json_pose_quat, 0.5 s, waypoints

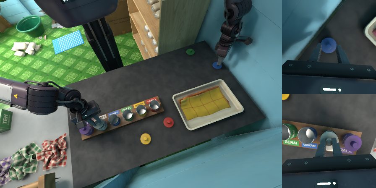R 430 -174 109, 25 3 -97, 15 -99 0, 17. L 370 605 58, 21 13 -97, 52 -86 0, 39. Base. Camera 654 14 693, -41 10 -91, 40 91 -8
{"right": {"position": [0.430, -0.174, 0.109], "rotation": [0.008, -0.989, -0.075, -0.125], "gripper": 0.017}, "left": {"position": [0.370, 0.605, 0.058], "rotation": [0.036, -0.956, -0.266, -0.121], "gripper": 0.039}, "base": [0.000, 0.000, 0.000]}

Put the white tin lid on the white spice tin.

{"right": {"position": [0.431, -0.173, 0.104], "gripper": 0.007}}
